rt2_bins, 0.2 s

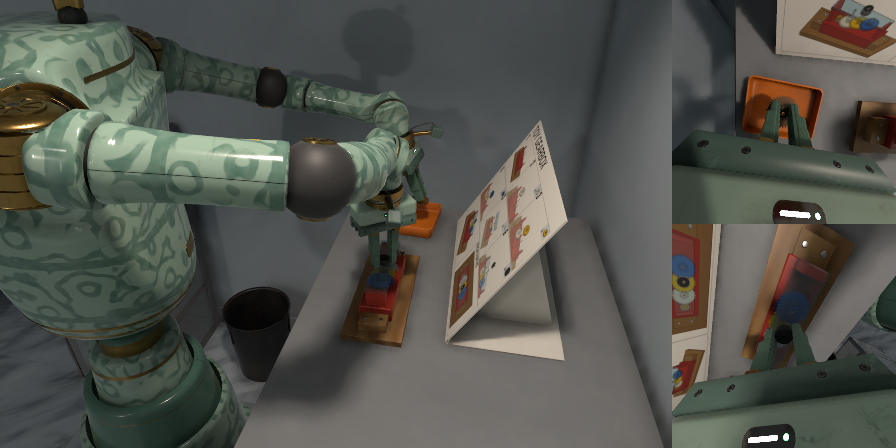R 504 -20 93, 0 0 -100, -97 -23 0, 23. L 647 238 81, 32 -17 -93, -51 -86 -1, 12. Base. Camera 349 -767 623, 8 86 -51, 99 -12 -6

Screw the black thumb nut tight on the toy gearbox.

0 128 128 128 126 128 43 255 128 128 128 128 128 128 255 128 128 128
